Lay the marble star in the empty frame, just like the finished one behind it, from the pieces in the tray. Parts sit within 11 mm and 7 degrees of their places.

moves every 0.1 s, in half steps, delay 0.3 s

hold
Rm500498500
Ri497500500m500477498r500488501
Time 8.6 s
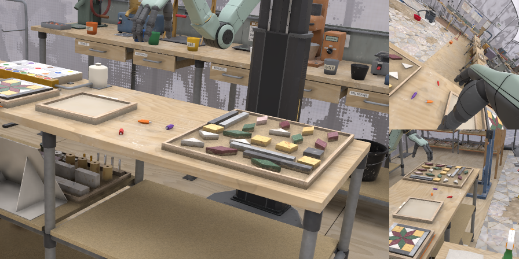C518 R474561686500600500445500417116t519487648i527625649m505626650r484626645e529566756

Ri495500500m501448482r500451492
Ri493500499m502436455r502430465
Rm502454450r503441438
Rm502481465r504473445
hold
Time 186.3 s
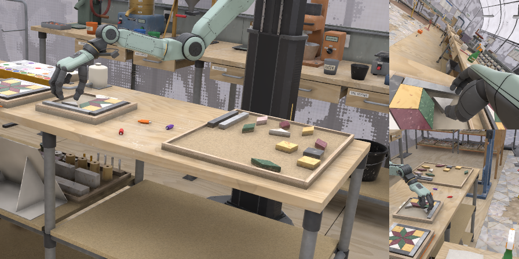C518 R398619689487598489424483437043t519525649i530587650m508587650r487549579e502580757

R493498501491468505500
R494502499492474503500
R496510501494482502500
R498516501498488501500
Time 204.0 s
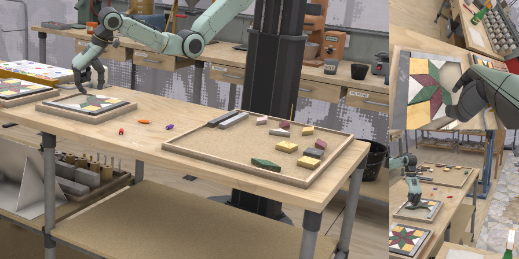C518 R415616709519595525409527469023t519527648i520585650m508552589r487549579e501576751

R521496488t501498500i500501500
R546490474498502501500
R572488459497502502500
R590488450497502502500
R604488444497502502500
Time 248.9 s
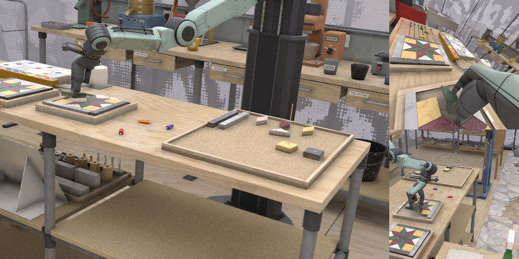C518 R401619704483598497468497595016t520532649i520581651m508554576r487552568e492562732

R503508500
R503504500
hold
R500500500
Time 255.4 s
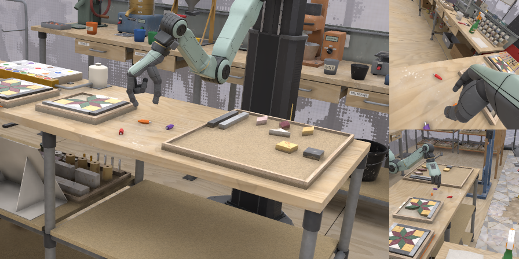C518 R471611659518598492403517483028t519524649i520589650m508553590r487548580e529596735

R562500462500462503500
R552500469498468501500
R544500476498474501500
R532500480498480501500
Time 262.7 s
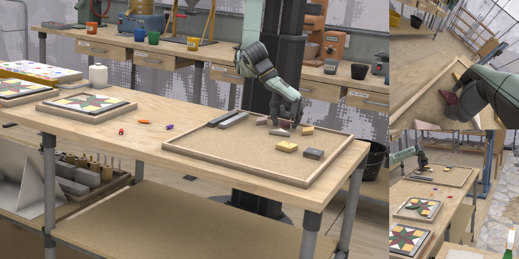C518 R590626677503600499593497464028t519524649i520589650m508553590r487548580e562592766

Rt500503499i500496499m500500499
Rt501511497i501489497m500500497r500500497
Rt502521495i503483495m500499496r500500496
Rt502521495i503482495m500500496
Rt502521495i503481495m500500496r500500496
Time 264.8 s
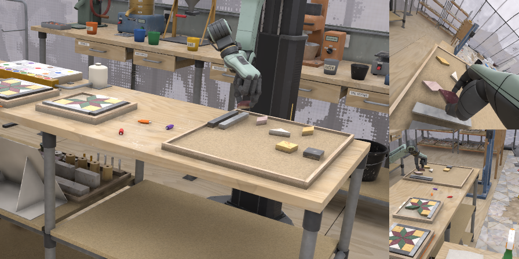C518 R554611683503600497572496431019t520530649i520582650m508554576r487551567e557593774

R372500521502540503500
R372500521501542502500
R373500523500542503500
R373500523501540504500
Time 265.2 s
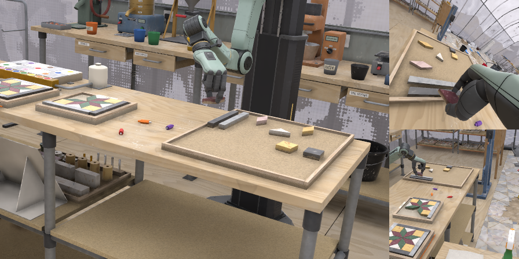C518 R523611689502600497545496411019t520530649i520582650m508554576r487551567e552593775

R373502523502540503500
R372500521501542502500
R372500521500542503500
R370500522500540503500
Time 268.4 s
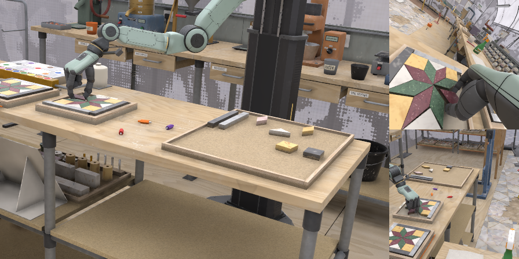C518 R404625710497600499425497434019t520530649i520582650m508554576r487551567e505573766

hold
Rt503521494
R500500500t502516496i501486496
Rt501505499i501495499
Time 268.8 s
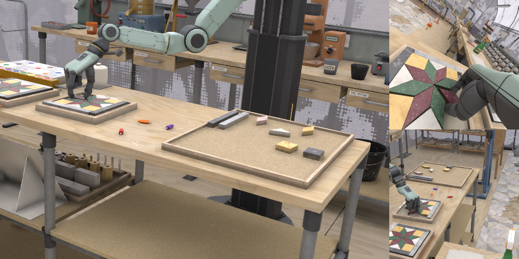C518 R404625710497600499425497434019t520530649i520582650m508554576r487551567e505573766

Rt499499500i501500500
hold
Rt500499500i500501500
Rt500499500
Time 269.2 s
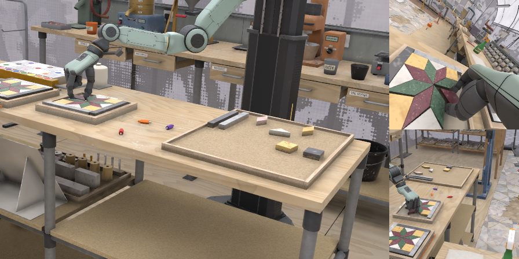C518 R404625710497600499425497434020t520530649i520583650m508554576r487551567e505573766

Rt500497500i499502500
Rt500497500i499502500
hold
Rm500499506r500498505
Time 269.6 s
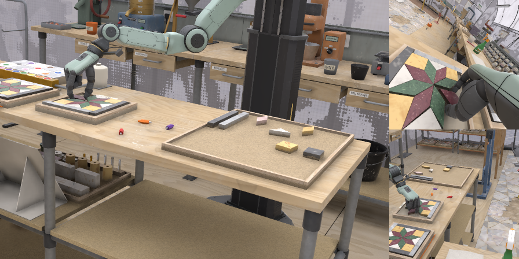C518 R404625710497600499425497434023t520528649i520584650m508554576r487551567e505573766

Rm500498509r500497508
Rm500498509r500497508
Rm499500507r500499507
R495500506500502500500r500500505
R490498513498502501500
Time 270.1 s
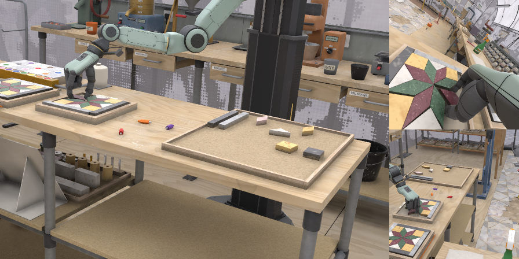C518 R404625710497600499425497434025t520525649i520586650m508552581r487549572e505573766

R490498513m500501502
R493498511
hold
R498500501
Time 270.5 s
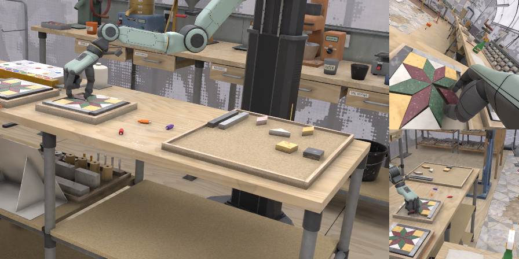C518 R403625711497600498424496435025t520525649i520587650m508552588r487548579e505573767

hold
hold
hold
Rt500504500i500496500
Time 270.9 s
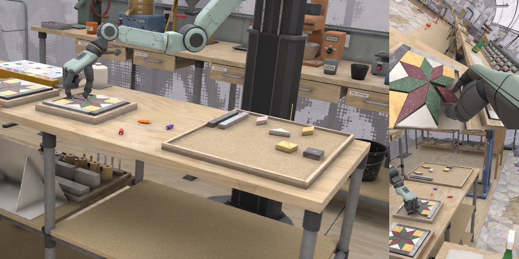C518 R402625713497600498424496435026t520525649i520587650m508553589r487548579e504572767

Rt500505500i500495500
Rt500505500i500495500
Rt500504500i501495500
Rt500501500i500498500
Rt500505499i501494499m500500499r500500499
Rt500502500i500499500m500500501r500500501
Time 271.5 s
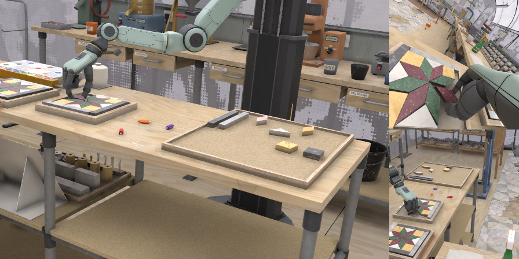C518 R402625713497600498424496435018t520530649i520582650m508553589r487548579e504572767

Rt500502499i500496499m500499500r500501500
Rt500505499i500493499m500500497r500501497
Rt500503499i500496499m500500496r500500496
R503500498m500500496r500500496
R508500491m500500496r500500497
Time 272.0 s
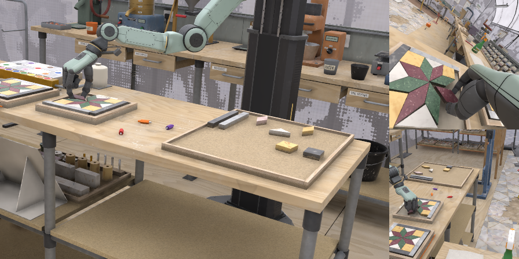C518 R402625713497600498424496435014t520533648i521579650m508552589r487549579e504572767

R510498487t500503500r500501497
R511498489
R510500490m500500499
R508500491m500500499
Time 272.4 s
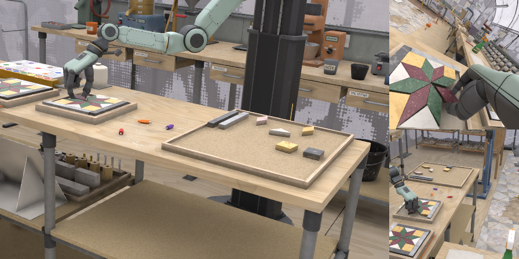C518 R403625711497600498424496435013t520533648i520578650m508553584r487549574e505573767

R505500494
hold
R502500499
hold
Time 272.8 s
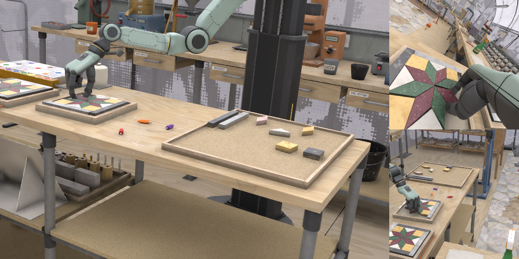C518 R405625709496600498424496435013t519533649i520578650m508553582r487550573e506574766

Rt500502500i500498500m500500501r500500501
hold
Ri500498500m500500502r500499502
Rt500501500i500499500m500500501r500500501
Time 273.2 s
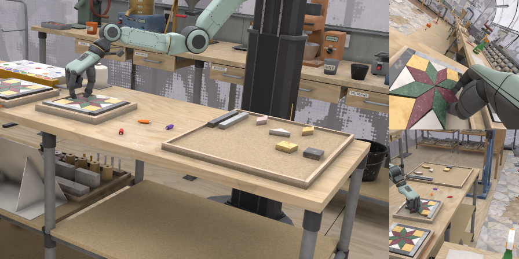C518 R405625709497600498424496435013t519533649i520578650m508553582r487550573e506574766

Rt500500499m500500499r500500499
Rt500499500i500500499
Rt500499500i500501500
Rt500499500
Rt500498500i500502500
Rt500497500i499502500m500500501r500500501
Rt500498500m500500503r500500503
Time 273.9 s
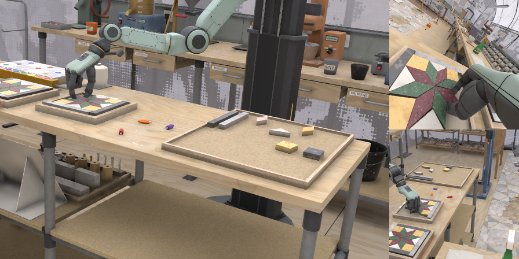C518 R405625709497600498424496435015t519532649i520579650m508552582r487549573e506574766

Ri500501500
hold
hold
hold
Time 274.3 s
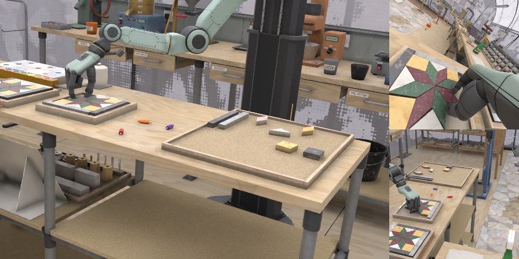C518 R405625709497600498424496435018t519530649i520581650m508552583r487549574e506574766

R500496500
R500486500
R500478500m500500501
R500472500m500500503r500499502
R500472500i499501500r500499503
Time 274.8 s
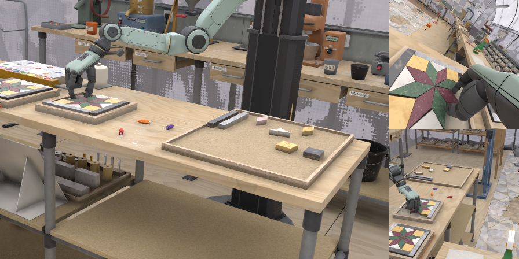C518 R405624709497600498424496435019t519530648i520582650m508552585r487549576e506574766

R500478500m500500503
R500486500r500500502
R500492500
Rm499500501
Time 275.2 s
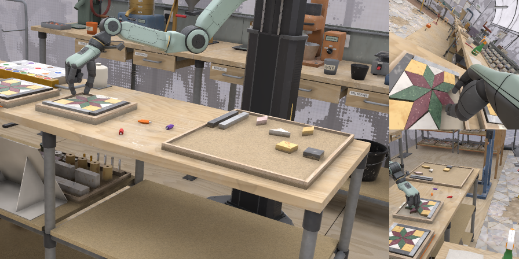C518 R405619709496600498424496435019t519530649i520583650m508552587r487548578e506573766

hold
hold
R520494490500498500500t501496500i500503500
R544488478t501493500i500507500
R568484467500498500500t500490500i499509500
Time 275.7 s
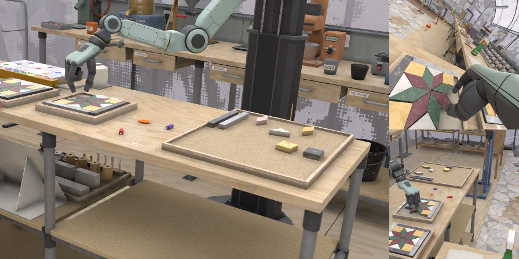C518 R405617709497600498424496435019t519530649i520583650m508552589r487548580e505573766

R584482458500498500500t500491500i500508500
R596484451500496500500i500505500
R603488447
R608490446502496499500
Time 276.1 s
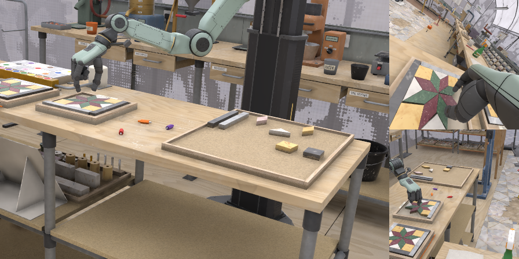C518 R413615705496600498425496434029t520523649i520590650m507552589r487548580e511577765

R608492446500496497500
R607496445499496498500
R607498445
R608500446500496497500
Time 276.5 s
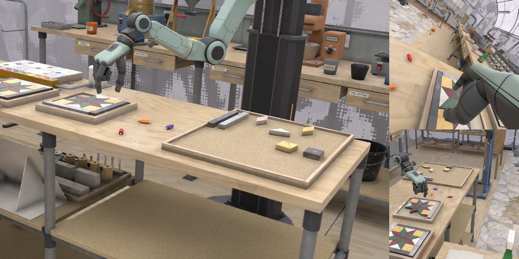C518 R433612695496600498426495433037t520518649i520594650m507552589r487548580e525584764

R608500446500496497500
R608500446500496500500
R607500445500496500500
R609502445500496497500
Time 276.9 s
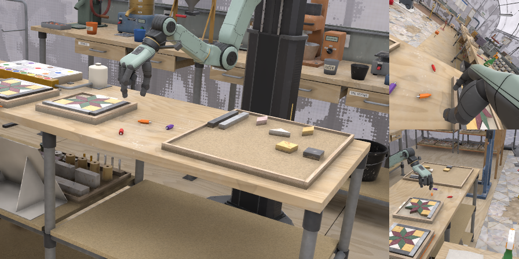C518 R460611681496600497428495430037t520518649i520594650m507552589r487548580e537588763

R608500446500496497500
R605500446499496498500
R607502445499496498500
R608502446499496498500
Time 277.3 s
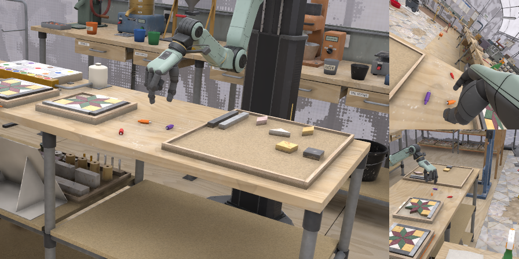C518 R484611669496600498430496429037t520518649i520594650m507552589r487548580e546590762

R608500446500496500500
R608500446502496499500
R607500445500496497500
R607500445499496498500
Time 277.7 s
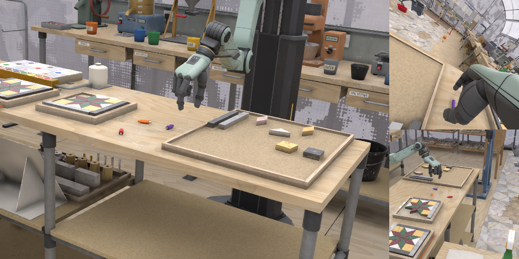C518 R508611657496600497432495427037t520518649i520594650m507552589r487548580e553590759

R606500448499496498500
R606502448499496498500
R606506448499496498500
R606508448500496500500
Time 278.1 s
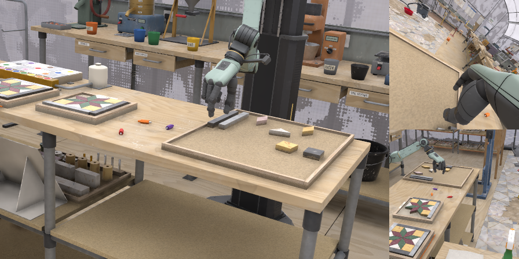C518 R532611645496600497434496425037t520518649i520594650m507552589r487548580e560588752

R602510448500496500500
R593510453499496498500
R582512459
R567512466499498498500
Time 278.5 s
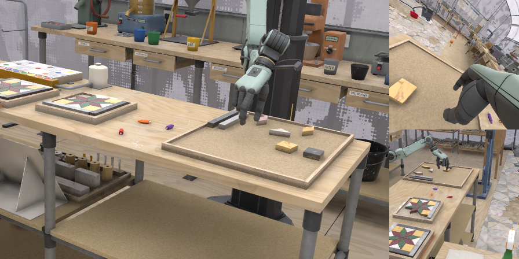C518 R553612635497600497436496424037t520518649i520594650m507552589r487548580e567583743

R555512473499496498500
R542510480
R529506485
R515502493
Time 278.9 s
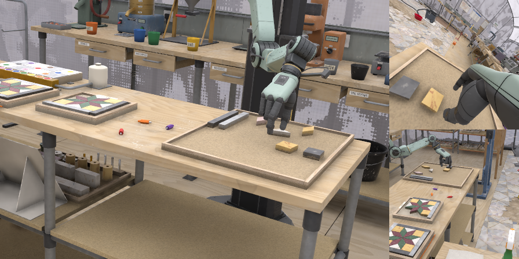C518 R573615625497600497437496422037t520518649i520594650m507552589r487548580e575578734

R506500498
hold
hold
hold
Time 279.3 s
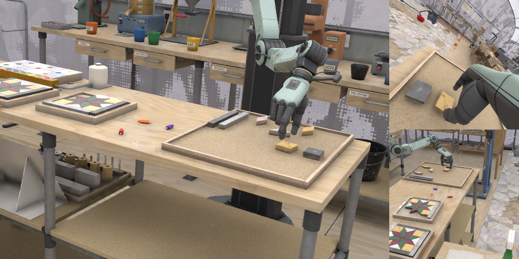C518 R581617620497600497438496421037t520518649i520594650m507552589r487548580e578576731

R500516500
R500530500
R498534501
R498530501
R500522503
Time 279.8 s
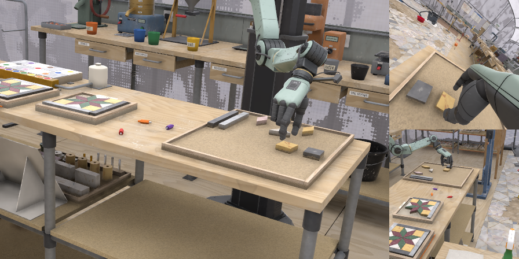C518 R582618620497600497438496421037t520518649i520594650m507552589r487548580e578576731

R500514500
R500508500
R500504500
hold
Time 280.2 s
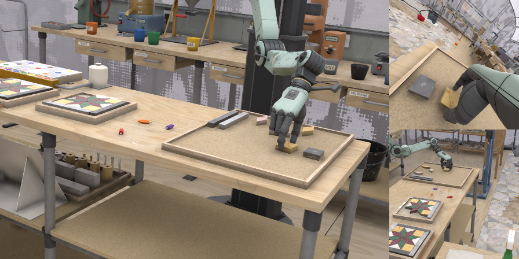C518 R581625621497600497438496421037t520518649i520594650m507552589r487548580e578576732

hold
hold
Rt500505500i500496500
Rt500507500i500493500
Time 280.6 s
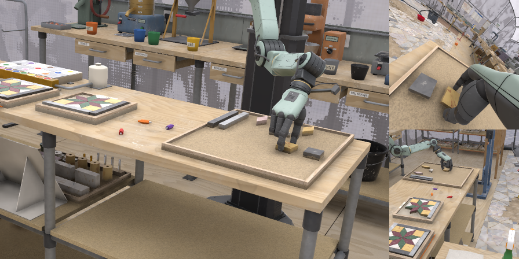C518 R582626621497600497438496421037t520518649i520594650m507552589r487548580e578576732

Ri500490500
Rt500504500i500495500
Ri500496499
Rt501512498i501489498m501501497r500500497
Rt501519496i502482496m501500496r500500496
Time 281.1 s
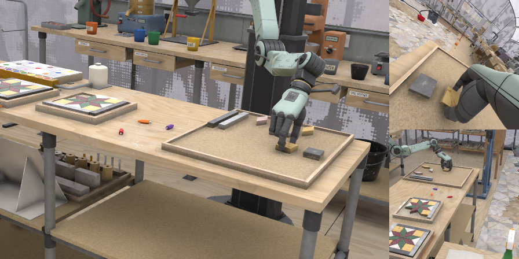C518 R582626620497600497438496421029t520522649i520589650m507552589r487548580e578576732

Rt502520496i503480496
Rt502521496i503479495m500500496r500500497
Rm500500496r500500497
Rt501521496m500500496r500500497
Rm500500496r500501497
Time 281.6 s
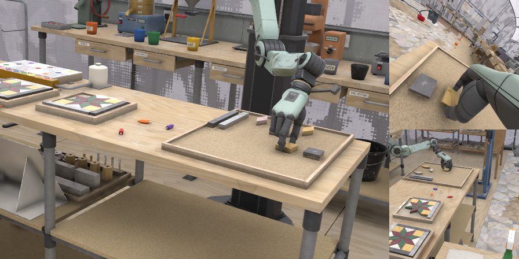C518 R582626620497600497438496421027t520524648i520588650m508552586r487549576e578576732

R500488500m500500496r500501497
R500464500
R485448509499504498500m500501497r500501497
R454448526499510498500
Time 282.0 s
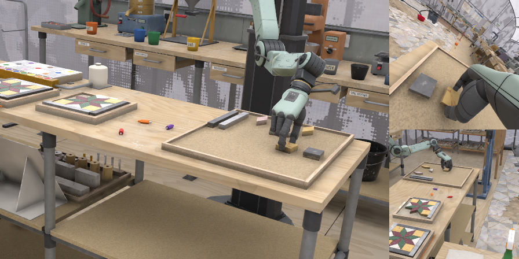C518 R582626620497600497438496421027t519524649i520588650m508552581r487549572e578576732

R425458543500516500500
R405470554501520502500m500501499r500502498
R396480558501522502500
R394488560501524502500
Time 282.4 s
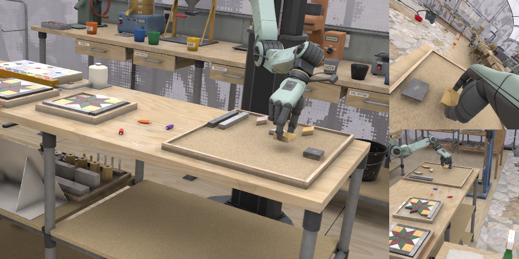C518 R577617623498600496436496424028t519524649i520588650m508553577r487550569e576578734

R393494561501524502500
R393496561503524500500
R391498562503524500500
R391498562501524502500
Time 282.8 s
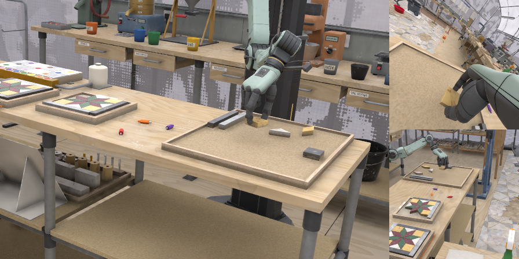C518 R558612634497600496426495433028t519524649i520588650m508554576r487552567e569583742

R393498561501524502500
R393500561501524502500
R393500561501524502500
R393500561501524502500
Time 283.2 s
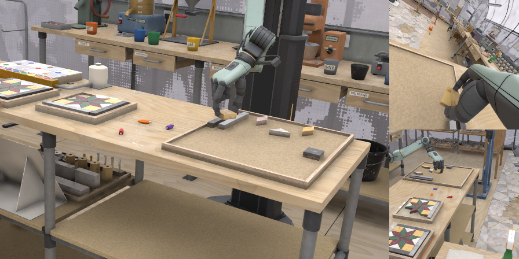C518 R532611649497600497414496449028t519524649i520588650m508554576r487552567e562587750

R392498559501524502500
R394498560501524502500
R394500560501524502500
R394500560501524502500
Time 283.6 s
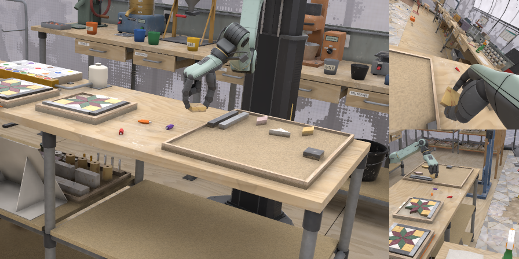C518 R508611662497600498406496466028t519524649i520588650m508554576r487552567e556589755

R394500560501524502500
R393500561500524503500
R393498561500524503500
R394498560501524502500
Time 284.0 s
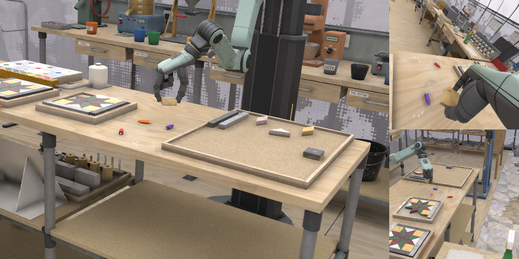C518 R484611676497600499401497483028t519524649i520588650m508554576r487552567e549589757

R393498558501524502500
R393500558501524502500
R394502560501524502500t503521496i502480496
R393504558500524503500
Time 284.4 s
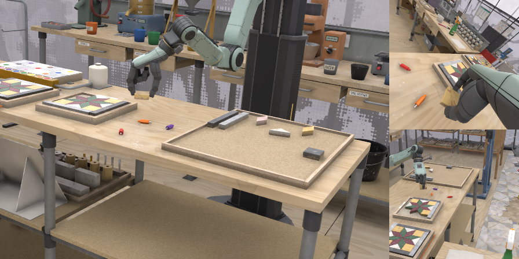C518 R464611688496600500400496499028t519524649i520588650m508554576r487552567e541587758

R395506557500524503500
R397510557501524502500
R402512553501522502500
R411514549500518503500
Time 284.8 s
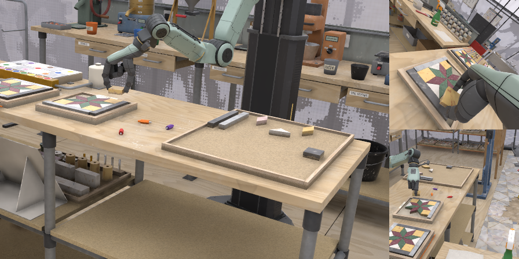C518 R440612701497600501402497518028t520524649i520588650m508554576r487552567e529583756

R424516542500516503500
R439516532501514502500
R453512524501510502500
R465510517500508503500t500521495
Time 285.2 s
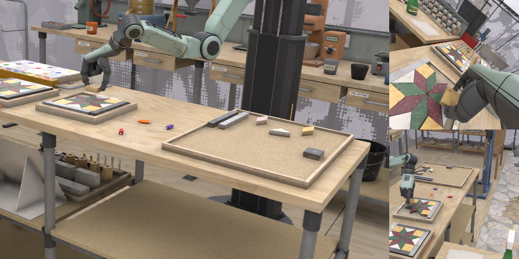C518 R415615715497600501407497536028t520524649i519588650m508554576r487552567e516577756

R480506510
R491502505
R497500502
hold
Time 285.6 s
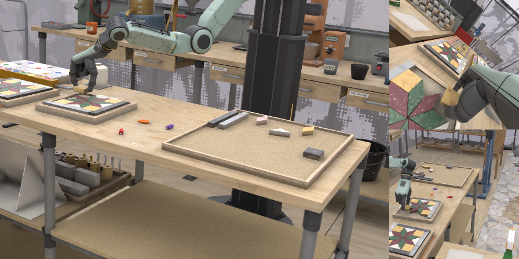C518 R404618721497600502410496544028t520524649i519588650m508554576r487552567e508571755

hold
R500500497500502500500
hold
R500498500
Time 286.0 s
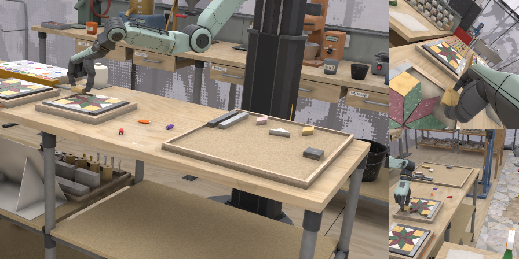C518 R403619722496600502410496544028t519524648i519588650m508554576r487552567e508571756

R500502500
R500512497500498500500
R500520497
R500520497
